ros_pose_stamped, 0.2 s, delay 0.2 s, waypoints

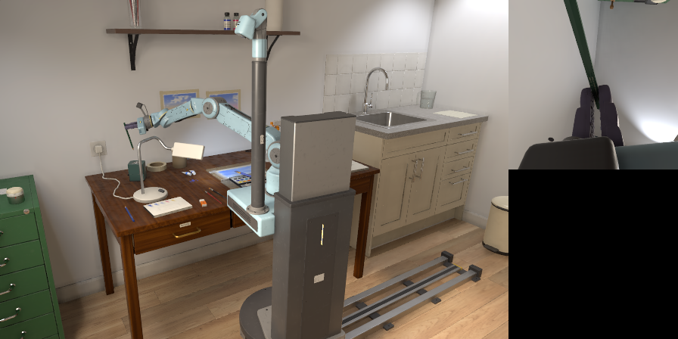R 710 524 301, 22 96 -17, -94 16 -30, 7. Base. Camera -1258 807 731, 84 -43 -33, -45 -89 1
pose: {position: {x: 0.7101, y: 0.5238, z: 0.3014}, orientation: {x: -0.563, y: 0.518, z: 0.319, w: 0.560}}
gripper: {position: 0.0066}
base: {forward: 0.0000, left: 0.0000, turn_left: 0.000}

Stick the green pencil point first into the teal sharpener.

pose: {position: {x: 0.7276, y: 0.4604, z: 0.2714}, orientation: {x: -0.445, y: 0.558, z: 0.426, w: 0.557}}
gripper: {position: 0.0000}
base: {forward: 0.0001, left: 0.0000, turn_left: 0.000}
